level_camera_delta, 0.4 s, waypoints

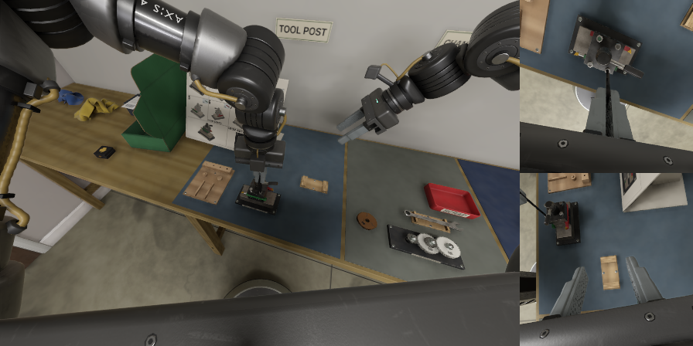R 235 314 397, -56 82 13, 23 0 97, 50. L 1 380 287, 0 100 -2, 99 0 -17, 4. Base. Head -4 51. Camera 558, 0 78 62, 100 0 0

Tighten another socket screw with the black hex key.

R500500500 L494500505500611500496 B500500500
